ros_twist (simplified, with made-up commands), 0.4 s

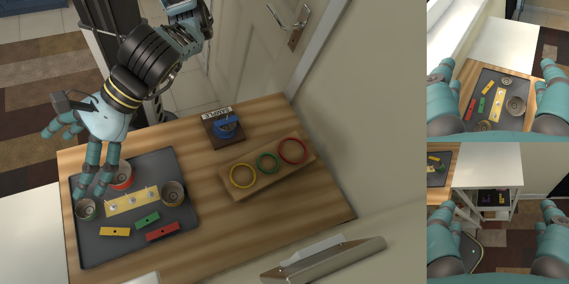R 389 -288 249, 60 48 -64, 59 -81 -5, 112, tips 19 -66 131, 19 66 131, -19 66 131, -19 -66 131. L 443 268 321, 64 -46 -61, -61 -79 -4, 112, tips 19 66 131, 19 -66 131, -19 -66 131, -19 66 131. Base. Camera 545 515 734, -45 -7 -89, -27 96 6

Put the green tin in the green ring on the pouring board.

right_twist: {linear: {x: 0.005, y: -0.002, z: -0.002}, angular: {x: 0.00, y: 0.00, z: 0.00}}
right_gripper: {position: 0.112}
right_thumb: {thumb_x: 0.000, thumb_y: 0.000, thumb_z: 0.000}
right_index: {index_x: 0.000, index_y: 0.000, index_z: 0.000}
right_middle: {middle_x: 0.000, middle_y: 0.000, middle_z: 0.000}
right_ring: {ring_x: 0.000, ring_y: 0.000, ring_z: 0.000}
left_twist: {linear: {x: 0.004, y: -0.002, z: -0.001}, angular: {x: 0.00, y: 0.00, z: 0.00}}
left_gripper: {position: 0.112}
left_thumb: {thumb_x: 0.000, thumb_y: 0.000, thumb_z: 0.000}
left_index: {index_x: 0.000, index_y: 0.000, index_z: 0.000}
left_middle: {middle_x: 0.000, middle_y: 0.000, middle_z: 0.000}
left_ring: {ring_x: 0.000, ring_y: 0.000, ring_z: 0.000}
cmd_vel: {linear: {x: -0.001, y: 0.001}, angular: {z: 0.002}}
